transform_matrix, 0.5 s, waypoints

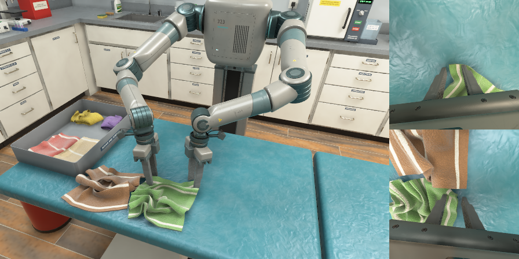R 728 -153 18, 6 11 -99, -99 -10 -7, 40. L 690 5 18, 14 -4 -99, 72 69 7, 40. Base. Camera 1355 207 724, -79 -24 -56, -31 95 3
right matrix: 0.108 -0.992 0.062 0.728 -0.989 -0.101 0.111 -0.153 -0.104 -0.074 -0.992 0.018; gripper: 0.040
left matrix: -0.683 0.717 0.136 0.690 0.720 0.693 -0.036 0.005 -0.120 0.073 -0.990 0.018; gripper: 0.040
base: 0.000 0.000 0.000

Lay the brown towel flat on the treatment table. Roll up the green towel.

right matrix: 0.108 -0.992 0.063 0.727 -0.989 -0.101 0.111 -0.153 -0.104 -0.075 -0.992 0.012
left matrix: -0.683 0.717 0.137 0.690 0.720 0.693 -0.036 0.006 -0.121 0.074 -0.990 0.013
